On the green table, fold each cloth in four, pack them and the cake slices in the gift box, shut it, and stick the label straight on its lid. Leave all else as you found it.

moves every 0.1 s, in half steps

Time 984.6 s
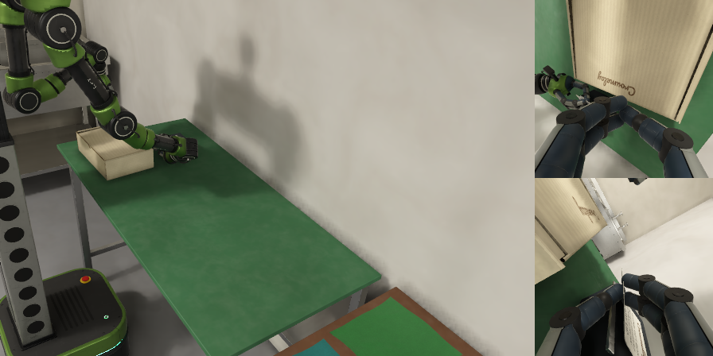C531 R408744711447500585533408520000t500493644i512506646m488504646e391679619 L354717730543585470445552565000t500504645i512495646m488494646e289689671

R503484500491500517500
R503484500492500515500
R503484500491500514500
R503486500492500512500
R504484502494500511500
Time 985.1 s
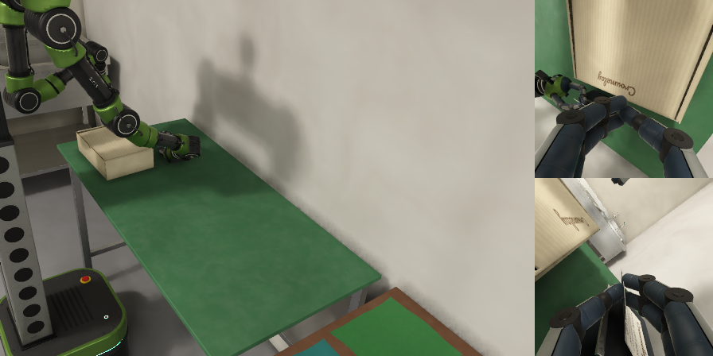C531 R409741712447500585544414527000t500493644i512506646m488504646e393678620 L354717730543585470445552565000t500504645i512495646m488494646e289689671

R504484502495500510500
R504484502495500507500
R504486502495500507500
R503486500495498507500
R504486502495498507500
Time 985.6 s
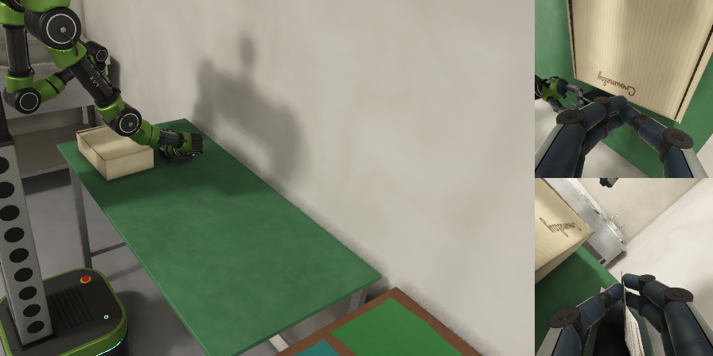C531 R410738712447500585550419531000t500493644i512506646m488504646e394677621 L354717730543585470445552565000t500504645i512495646m488494646e289689671

R504484502495500507500
R503484503497500508500
R503484503497500508500
R504484502495500507500
R504484502497500506500
